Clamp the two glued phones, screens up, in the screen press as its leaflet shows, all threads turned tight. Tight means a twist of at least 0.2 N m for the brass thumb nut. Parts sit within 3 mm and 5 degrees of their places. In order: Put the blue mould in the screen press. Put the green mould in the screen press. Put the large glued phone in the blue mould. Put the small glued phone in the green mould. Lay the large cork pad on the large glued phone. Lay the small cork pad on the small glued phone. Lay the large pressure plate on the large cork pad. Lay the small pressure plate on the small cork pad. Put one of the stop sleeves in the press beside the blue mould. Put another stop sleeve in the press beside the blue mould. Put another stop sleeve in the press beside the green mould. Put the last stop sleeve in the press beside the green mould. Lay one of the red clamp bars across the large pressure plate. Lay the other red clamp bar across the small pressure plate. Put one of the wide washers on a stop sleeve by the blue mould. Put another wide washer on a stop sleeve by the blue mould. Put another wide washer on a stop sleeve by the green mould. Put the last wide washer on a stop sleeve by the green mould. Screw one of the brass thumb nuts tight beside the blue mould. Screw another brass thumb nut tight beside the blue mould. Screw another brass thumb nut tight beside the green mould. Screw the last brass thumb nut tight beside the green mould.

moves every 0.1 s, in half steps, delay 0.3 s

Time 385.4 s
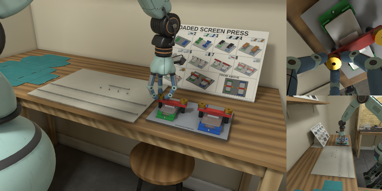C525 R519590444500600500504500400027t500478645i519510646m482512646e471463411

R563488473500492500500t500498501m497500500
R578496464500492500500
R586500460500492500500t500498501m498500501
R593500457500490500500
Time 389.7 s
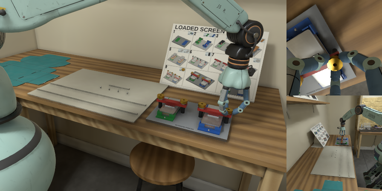C525 R573591419500600500510500400020t500483646i518507646m486511646e499491396

R503498499501516498500i461485470m532475470
R503498499501518498500m531474470
R503498499500518500500
R503498499500518500500i459487469m530472470
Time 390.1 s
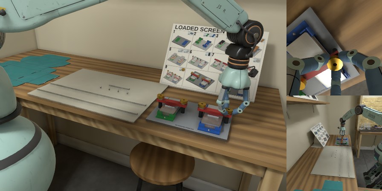C525 R573591419499600500498500400020t500483646i518506646m487511646e499491396

R503496499500518500500
R503496499500516500500i458489470m528470471
R504498498500510500500
Rt501528481i458491469m527468470
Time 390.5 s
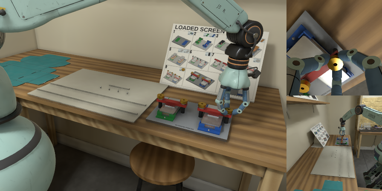C525 R573592419499600500486500401020t500483645i519505646m489513645e499491396

hold
Rt501529481i459493470m528467468
Rt501522487i467491478m526473476
Rt500508497i488497495m509491495
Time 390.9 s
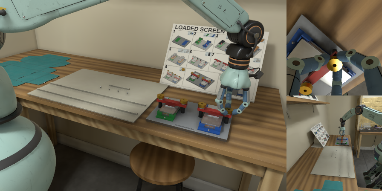C525 R573591419499600500479500402019t500483645i517504645m488514646e499491396

Rt500499500i501500500m500501500
Rt500497500i503502500m498502500
Rt500496500i503503500m496502500
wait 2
Ri501502500m497500500
R499494502t500499500i500504500m497498500
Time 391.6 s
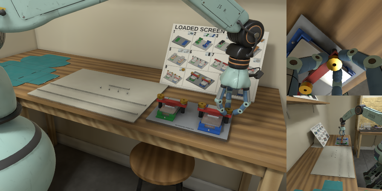C525 R573591419499600500479500402027t500479646i520505646m485516646e499491396

R500472500t500498500i500505501m496497500
R500446500t500493500i504507501m493500500
R496424492t500482501i515511501m483507500
R493412483t500482500i516510500m484508500
R485414463m487506500
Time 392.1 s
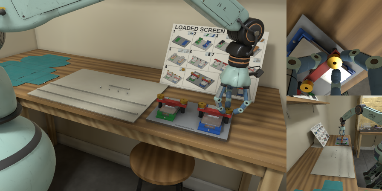C525 R573589419500600500479500402031t500477646i521509646m481514646e498490396

R474424443t500494500i506504500
R468436434
R469446432
R476460444
